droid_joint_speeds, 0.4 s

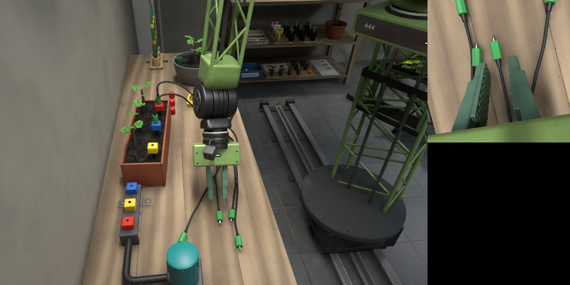R joints 4 65 106 104 28 17, 893 49 43, 29 43 -85, 84 -54 1, 23. Torso joints 883. Base. Camera 1237 485 646, -48 -63 -61, -80 60 0

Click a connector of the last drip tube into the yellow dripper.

[0.00, 0.02, -0.01, 0.03, 0.03, 0.01, 0.78, 0.000, 0.000, 0.000, 0.000]
